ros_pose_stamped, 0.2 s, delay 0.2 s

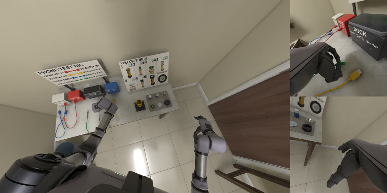R 383 -325 132, 0 0 -100, 100 0 0, 96, tips 15 -12 123, 26 105 124, 5 106 125, -16 106 122, -40 102 103. L 321 470 33, 17 10 -98, 47 -88 0, 0, tips 15 -37 107, 22 -55 109, 5 -45 62, -12 -43 55, -28 -40 50. Base. Head 17 69. Camera 214 17 876, 35 11 -93, 30 -96 0
right_pose: {position: {x: 0.3829, y: -0.3252, z: 0.1320}, orientation: {x: -0.707, y: -0.707, z: 0.000, w: 0.000}}
right_gripper: {position: 0.0960}
right_thumb: {thumb_x: 0.0150, thumb_y: -0.0120, thumb_z: 0.1231}
right_index: {index_x: 0.0259, index_y: 0.1054, index_z: 0.1244}
right_middle: {middle_x: 0.0050, middle_y: 0.1062, middle_z: 0.1253}
right_ring: {ring_x: -0.0161, ring_y: 0.1062, ring_z: 0.1217}
right_little: {little_x: -0.0397, little_y: 0.1020, little_z: 0.1032}
left_pose: {position: {x: 0.3208, y: 0.4695, z: 0.0325}, orientation: {x: -0.966, y: -0.241, z: -0.094, w: 0.026}}
left_gripper: {position: 0.0000}
left_thumb: {thumb_x: 0.0151, thumb_y: -0.0373, thumb_z: 0.1074}
left_index: {index_x: 0.0216, index_y: -0.0548, index_z: 0.1091}
left_middle: {middle_x: 0.0050, middle_y: -0.0452, middle_z: 0.0622}
left_ring: {ring_x: -0.0118, ring_y: -0.0430, ring_z: 0.0555}
left_little: {little_x: -0.0278, little_y: -0.0404, little_z: 0.0504}
base: {forward: 0.0000, left: 0.0000, turn_left: 0.000}
head: {pan: 0.300, tilt: 1.198}

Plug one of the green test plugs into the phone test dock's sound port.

right_pose: {position: {x: 0.3828, y: -0.3254, z: 0.1322}, orientation: {x: -0.707, y: -0.707, z: 0.000, w: 0.001}}
right_thumb: {thumb_x: 0.0150, thumb_y: -0.0119, thumb_z: 0.1231}
left_pose: {position: {x: 0.3333, y: 0.4687, z: 0.0327}, orientation: {x: -0.940, y: -0.326, z: -0.093, w: 0.030}}
left_gripper: {position: 0.0001}
left_thumb: {thumb_x: 0.0177, thumb_y: -0.0435, thumb_z: 0.1046}
left_index: {index_x: 0.0216, index_y: -0.0478, index_z: 0.1052}
left_middle: {middle_x: 0.0050, middle_y: -0.0445, middle_z: 0.0624}
left_ring: {ring_x: -0.0116, ring_y: -0.0428, ring_z: 0.0551}
left_little: {little_x: -0.0276, little_y: -0.0405, little_z: 0.0503}
